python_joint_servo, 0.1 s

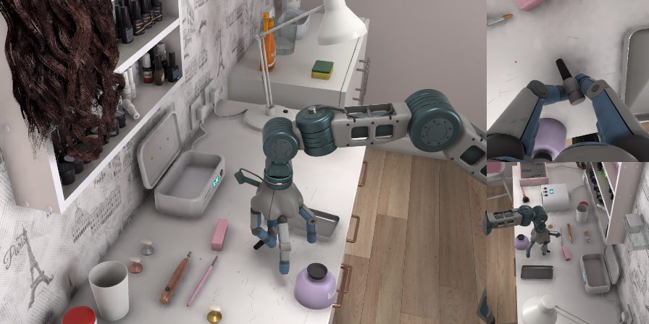R joints -20 -41 48 58 -1 74 169, 462 496 798, 0 0 -100, -31 -95 0, 70, tips 0 -6 156, 26 0 167, 0 83 158, -83 0 158. Torso joints 446. Camera -322 1008 1612, 74 -40 -54, -48 -88 1
arm.servo_j([-0.349, -0.708, 0.839, 1.020, -0.012, 1.284, 2.956])
arm.gripper.move(0.070)
arm.move_thumb(0.000, -0.006, 0.156)
arm.move_index(0.026, 0.000, 0.167)
arm.move_middle(0.000, 0.083, 0.158)
arm.move_ring(-0.083, 0.000, 0.158)
torso.move(0.446)

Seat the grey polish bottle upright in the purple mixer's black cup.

arm.servo_j([-0.343, -0.715, 0.843, 1.033, -0.011, 1.267, 2.956])
arm.gripper.move(0.067)
arm.move_thumb(0.000, -0.003, 0.154)
arm.move_index(0.020, 0.000, 0.165)
arm.move_middle(0.000, 0.083, 0.157)
